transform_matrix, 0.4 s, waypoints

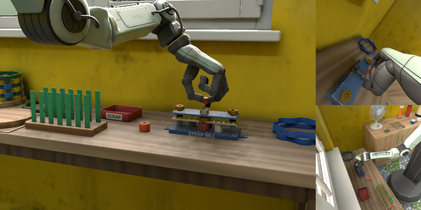R 578 -387 90, 0 -2 -100, -12 -99 2, 2, tips 23 41 128, 25 69 131, 8 54 75, -13 52 67. Camera -351 -340 304, 97 9 -23, 9 -100 0
matrix: 0.993 -0.121 0.004 0.578 -0.121 -0.993 -0.016 -0.387 0.006 0.016 -1.000 0.090; gripper: 0.002; thumb: 0.023 0.041 0.128; index: 0.025 0.069 0.131; middle: 0.008 0.054 0.075; ring: -0.013 0.052 0.067

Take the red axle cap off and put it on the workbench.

matrix: 0.993 -0.121 0.004 0.542 -0.121 -0.993 -0.016 -0.399 0.006 0.016 -1.000 0.067; gripper: 0.000; thumb: 0.024 0.049 0.125; index: 0.026 0.059 0.126; middle: 0.008 0.054 0.076
